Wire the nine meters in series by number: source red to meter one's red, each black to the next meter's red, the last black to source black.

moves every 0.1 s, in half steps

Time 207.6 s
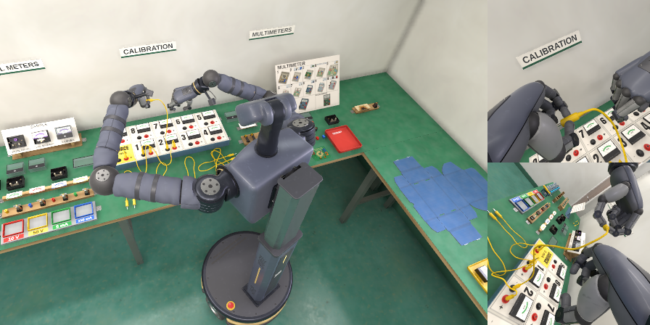C551 R446760529470594515412478459018t516523607i517569608m506544574r490540566l479540559e549756549 L417743520531590531518526405000t518464605i519444607m506455563r490457556l478458551e404724404

R557458477521468509500t500497499i500498499 L534524506491510490500
R549464479520468507500t500495500i500497500 L534524506491510490500
R535474482520468507500t500499500i500498500 L534524506492510492500
R517486487519468509500 L532524506492510492500
R503496490519468509500t500504500 L532524506494510492500
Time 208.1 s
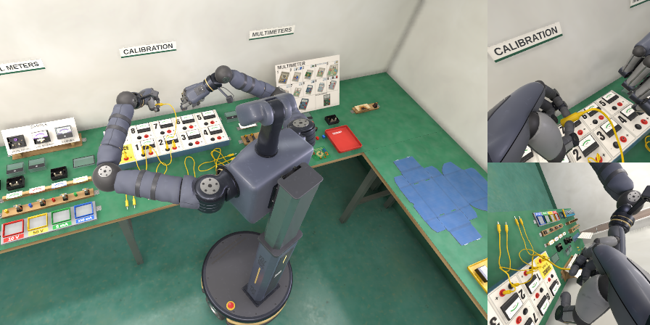C551 R456752524457587522430482431016t517524607i517566608m506544574r490540566l479540559e557753552 L426750522540589520511517402000t518464605i519444607m506455563r490457556l478458551e404726410

R496502494520468507500t500501499i500498499 L532524506491510490500
R492504494521468509500t501504498i501496498m500500498r500500498l500500499 L532526504491510490500
R490506495521468509500t500501500i500499500m500499500r500500499l500499500 L532524506492510492500
R490506495521468509500t500503499i500497499m500500499r500500499l500500499 L534524506492510492500
R490506497521468509500t500501501i499502501m500500501r500500501l500500501 L534524506492510492500e503508522
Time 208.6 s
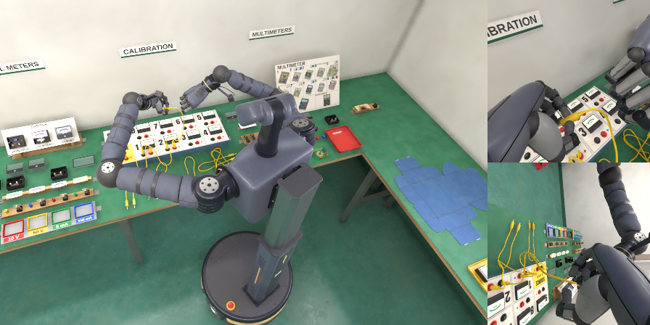C551 R454753523443579523455493411011t517528606i518564607m506543574r490540565l479539559e555754551 L435756523548587509503509400000t518464605i519444607m506455563r490457556l478458551e405730416

R490506497521468509500 L534524506491510490500e503508522
R490506497519470509500 L532524506491510490500e503510522
R494508496516474507500i500501500 L532526504492510492500e503514522
R494502498512482505500 L530522506494508492500e505512522
R496500498506490502500 L528518504494506494500
